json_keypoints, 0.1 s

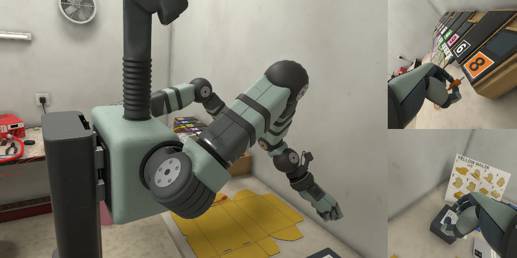R 525 -263 202, 49 -1 -87, 0 -100 1, 11, tips 14 23 91, 15 56 92, 5 36 62, -8 34 55. L 572 324 104, 7 0 -100, 4 -100 0, 0, tips 14 -29 91, 16 -44 92, 5 -38 53, -8 -37 47. Base. Camera -139 -573 647, 50 80 -33, 86 -51 8
{"right": {"points": [466.1, -261.9, 306.4, 525.2, -247.2, 201.8, 525.2, -278.3, 202.0], "thumb": [14.4, 22.5, 90.9], "index": [14.6, 56.1, 91.7], "middle": [5.5, 36.3, 62.3], "ring": [-8.3, 34.0, 55.4]}, "left": {"points": [562.9, 323.0, 223.8, 572.1, 313.6, 104.1, 571.2, 333.6, 104.1], "thumb": [13.8, -28.7, 91.2], "index": [15.8, -44.0, 92.1], "middle": [5.0, -37.9, 52.5], "ring": [-8.2, -36.5, 46.9]}, "base": [0.0, 0.0, 0.000]}

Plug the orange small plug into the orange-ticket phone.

{"right": {"points": [466.5, -262.0, 306.2, 525.5, -247.0, 201.7, 525.5, -278.4, 201.9], "thumb": [14.4, 22.7, 90.8], "index": [14.7, 56.1, 91.6], "middle": [5.5, 36.3, 61.9], "ring": [-8.2, 34.0, 54.8]}, "left": {"points": [566.4, 322.6, 223.9, 575.5, 313.1, 104.2, 574.6, 333.2, 104.2], "thumb": [16.1, -39.6, 85.4], "index": [17.9, -34.6, 86.3], "ring": [-8.2, -36.6, 46.9]}, "base": [0.0, 0.1, 0.000]}
